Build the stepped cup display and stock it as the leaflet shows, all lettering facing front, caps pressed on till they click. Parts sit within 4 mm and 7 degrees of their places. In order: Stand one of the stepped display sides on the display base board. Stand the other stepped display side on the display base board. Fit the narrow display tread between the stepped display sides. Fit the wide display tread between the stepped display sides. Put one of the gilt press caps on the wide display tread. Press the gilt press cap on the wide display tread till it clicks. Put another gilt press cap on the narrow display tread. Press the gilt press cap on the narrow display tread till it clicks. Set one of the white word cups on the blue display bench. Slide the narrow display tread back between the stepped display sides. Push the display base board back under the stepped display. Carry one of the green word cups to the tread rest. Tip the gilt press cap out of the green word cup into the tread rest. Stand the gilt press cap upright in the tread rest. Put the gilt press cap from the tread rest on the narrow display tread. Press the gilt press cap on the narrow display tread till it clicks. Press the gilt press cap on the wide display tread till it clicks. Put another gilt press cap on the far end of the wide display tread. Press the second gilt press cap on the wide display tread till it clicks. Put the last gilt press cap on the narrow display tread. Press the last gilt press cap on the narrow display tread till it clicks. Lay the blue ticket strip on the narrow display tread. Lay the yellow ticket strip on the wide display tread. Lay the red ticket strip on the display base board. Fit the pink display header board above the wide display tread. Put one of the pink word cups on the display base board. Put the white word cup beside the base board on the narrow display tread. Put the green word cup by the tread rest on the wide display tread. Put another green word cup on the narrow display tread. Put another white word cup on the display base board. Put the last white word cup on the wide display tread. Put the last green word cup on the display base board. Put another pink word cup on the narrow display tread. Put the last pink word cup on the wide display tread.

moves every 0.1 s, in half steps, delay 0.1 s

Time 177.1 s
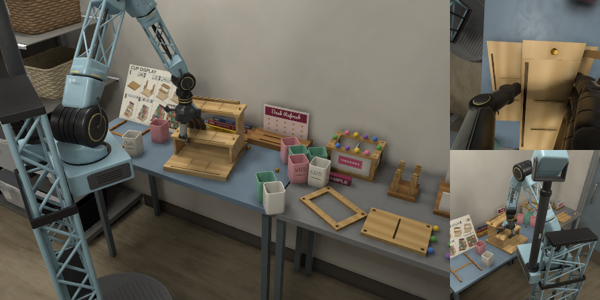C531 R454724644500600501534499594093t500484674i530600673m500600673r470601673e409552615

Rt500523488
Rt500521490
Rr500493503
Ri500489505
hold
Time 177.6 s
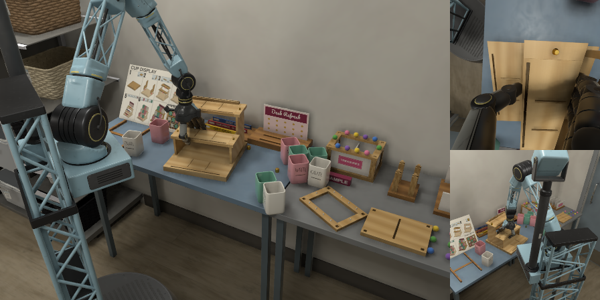C531 R453723644500600500534500594092t500485674i530600673m500601673r470601673e409552615

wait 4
R500500502
R499500504
R493500507502502500500
R487500510502506500500
R482500515500508500500
R476500519500508500500e472502514
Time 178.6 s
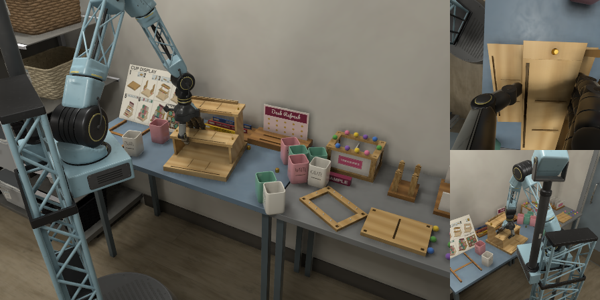C531 R452723644500600501535499594092t500485674i530600673m500601673r470601672e408552615

R471500524502508500500
R467500527502508500500
R469502526500508500500
R469502526500508500500
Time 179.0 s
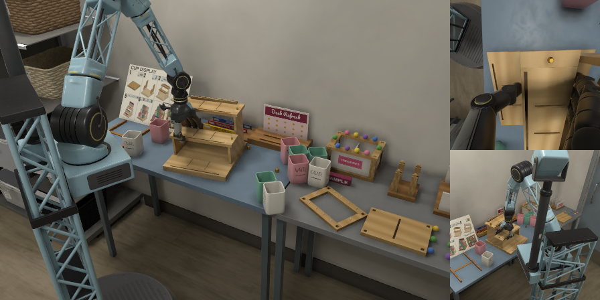C531 R447723647500600501543499590092t500485675i530597674m500600673r470603672e402552618

R470502528500508500500
R469502526500508500500i500493503
R469502526500508500500r500490505
R469502526500508500500i500494503
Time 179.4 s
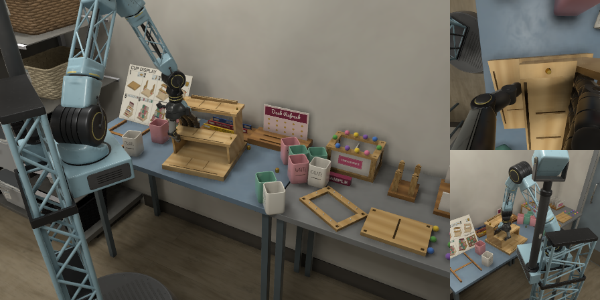C531 R442723650500600501548499588092t500484675i530597675m500600673r470604671e398553619

R469502526500508500500
R471502524500506500500i500493503r500490505
R472500520500504502500
R478500517500502502500
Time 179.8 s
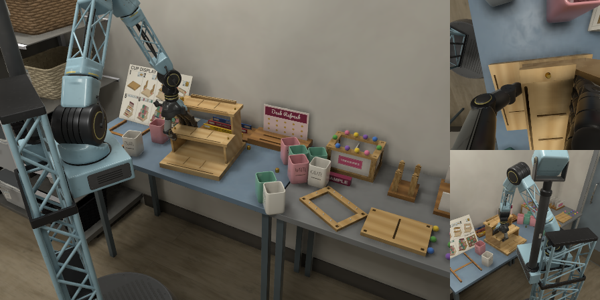C531 R438723654501600501555499584093t500485675i530597675m500601672r470605670e393553620

R482500513
hold
hold
hold
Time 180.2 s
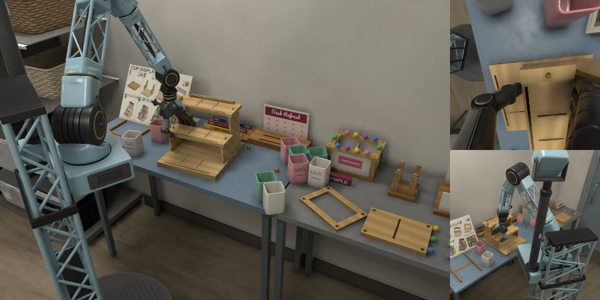C531 R436723655500600501557499582093t500485675i530597674m500602672r470606670e392553621

hold
R496502503
R500502502
R504500499
R506500499
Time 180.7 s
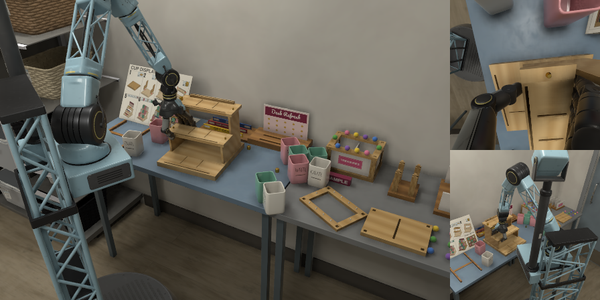C531 R436723655500600501557499582093t500486674i530597674m500602672r470606670e392553621

R506502499500498498500
hold
hold
hold
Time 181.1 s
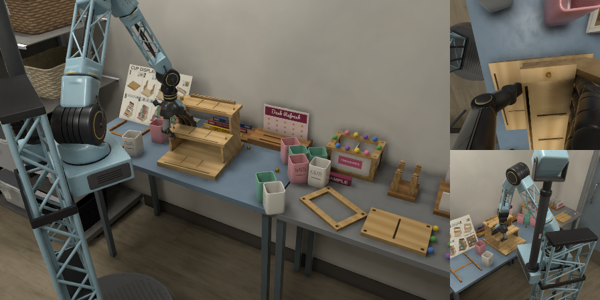C531 R436723655500600501556499583093t500486674i530598674m500602672r470606670e392553621

Rt500499498i500507496m500507496r500505497
Rt500489499i500515492m500513492r500508495
Rt500491497i500515492m500514491r500510494
Rt500491497i500514491m500508495r500505497
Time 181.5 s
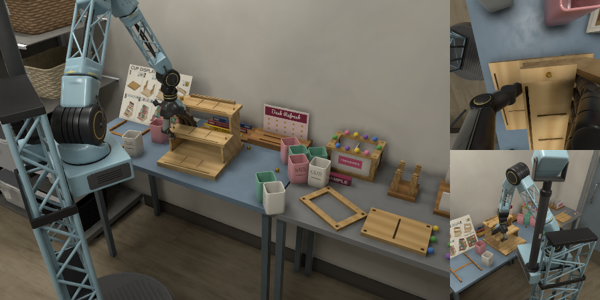C531 R437723655500600501556499583100t500483674i530603672m500607669r470609668e392553621

Rt500484500i500504497m500499501r500498501
Rt500485502i500498501m500495503r500495503
Rt500488504i500495504m500495504
Ri500495503m500497502
